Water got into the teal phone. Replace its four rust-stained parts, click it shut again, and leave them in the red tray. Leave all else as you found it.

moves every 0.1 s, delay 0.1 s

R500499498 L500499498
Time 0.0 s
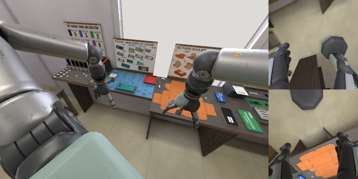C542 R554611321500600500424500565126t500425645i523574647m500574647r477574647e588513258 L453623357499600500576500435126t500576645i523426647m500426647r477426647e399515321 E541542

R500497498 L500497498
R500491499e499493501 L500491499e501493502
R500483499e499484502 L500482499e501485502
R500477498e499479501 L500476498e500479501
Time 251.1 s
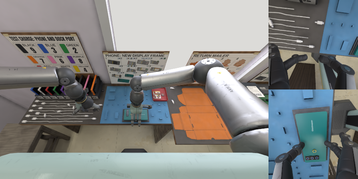C554 R501673321499600500500500400056t500466645i523579645m500540646r477578645e568570320 L428656318500600500600500505028t500524629i523401632m500478631r477397629e372547289 E500554

R501507499
R501508499
R501510499
R502511498
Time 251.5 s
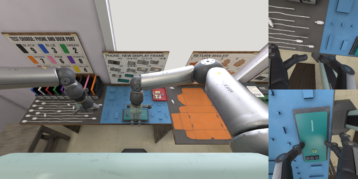C554 R501673322499600500500500400056t500467645i523579645m500540646r477578645e568570321 L428656318500600500600500505028t500524629i523401632m500478631r477397629e372548290 E500554

R502511498
hold
hold
R502512498
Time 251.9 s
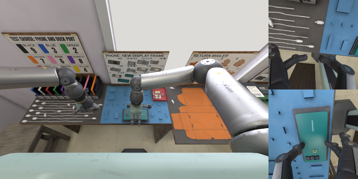C554 R501674322499600500500500400056t500467645i523579645m500541646r477578645e568570321 L428656318500600500600500505028t500524629i523401632m500478631r477397629e372548290 E500554

R502512498
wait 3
R502508498
R502504498
R502502498
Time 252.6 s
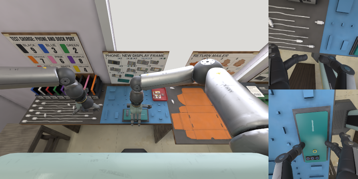C554 R501674322499600499500499400056t500467645i523579645m500541646r477578645e568570320 L428656318500600500600500505028t500524629i523401632m500478631r477397629e372547290 E500554

R502500498
hold
R502500498
hold
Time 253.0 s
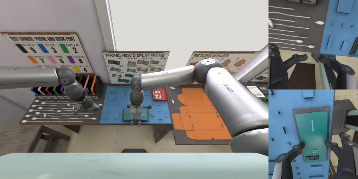C554 R501673321499600499500499400056t500467645i523579645m500540646r477578645e568570320 L428656318500600500600500505028t500524629i523401632m500478631r477397629e372547289 E500554

hold
R501500499
R501499499t500510498i500506497m500481497r500506497
Rt500499500i500516490m500493500r500517491
Rt500491500i500517489m500502500r500520488
Rt500489500i500513491m500503500r500516489
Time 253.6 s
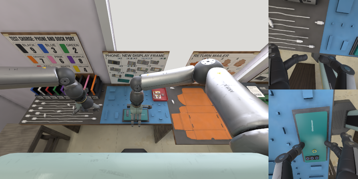C554 R501673321499600499500499400056t500466645i523588640m500539646r477588640e568570320 L428656318500600500600500505028t500524629i523401632m500478631r477397629e372547289 E500554

Rt500488500i500511491m500504500r500510492
R501499500t500490499i500508494r500507494
R501498499t500496500
R501497499t500501500
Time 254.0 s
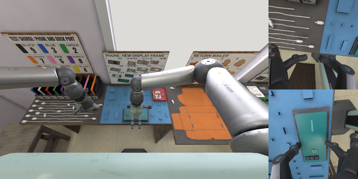C554 R501673321499600499500499400070t500454645i523602630m500542646r477601630e568570320 L428656318500600500600500505028t500524629i523401632m500478631r477397629e372547289 E500554

R500497499t500502500
R500497499
Rt500501500
hold
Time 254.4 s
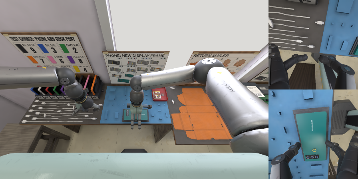C554 R501672321499600499500499400069t500455645i523603629m500542646r477603629e568569320 L428656318500600500600500505028t500524629i523401632m500478631r477397629e372547289 E500554

hold
R504493499t500497500m500504500
R508486499t500493500m500507500
R518483501t500490500m500510500
R530485504t500490500m500509500
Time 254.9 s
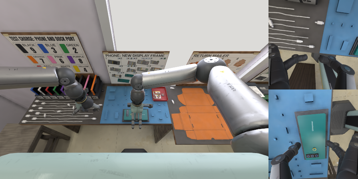C554 R503668322499600500500500400077t500452645i523603629m500547647r477603629e573566320 L428656318500600500600500505028t500524629i523401632m500478631r477397629e372547289 E500554

R540486505
R547486506t500496500e540483491
R547486506e540483488
R547485506
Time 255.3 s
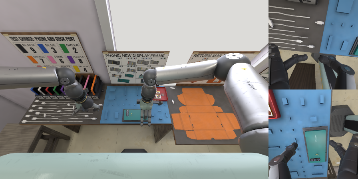C554 R521662325499600500500500400091t500445645i523603629m500554647r477603629e590559316 L428655318500600500600500505028t500524629i523401632m500478631r477397629e372547289 E500554

R547485507500500499500
R547486507
R547486506
R547486506
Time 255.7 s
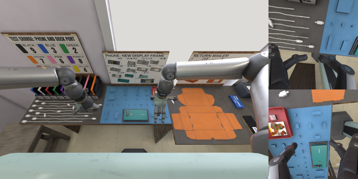C554 R541656328499600500500500400092t500444645i523603629m500554647r477603629e608554307 L428656318500600500600500505028t500524629i523401632m500478631r477397629e372547289 E500554

R543487506501500500500
R536489505
R527491503
R518493502
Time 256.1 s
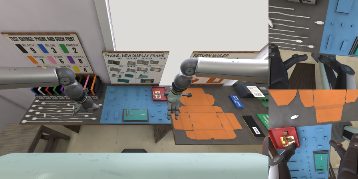C554 R558651331499600501500501400092t500444645i523603629m500554647r477603629e619551298 L428656318500600500600500505028t500524629i523401632m500478631r477397629e372547289 E500554

R510497501
R503499500
hold
hold
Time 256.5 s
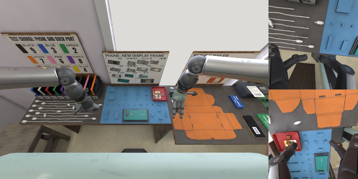C554 R562650332499600500500500400092t500444645i523603629m500554647r477603629e620551296 L428656318500600500600500505028t500524629i523401632m500478631r477397629e372547289 E500554

hold
hold
hold
hold
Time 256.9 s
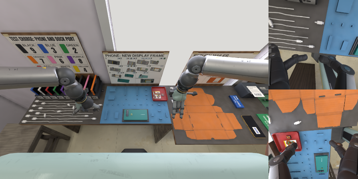C554 R562650332500600501500501400092t500444645i523603629m500554647r477603629e620551296 L428656318500600500600500505028t500524629i523401632m500478631r477397629e372547289 E500554

hold
hold
hold
hold
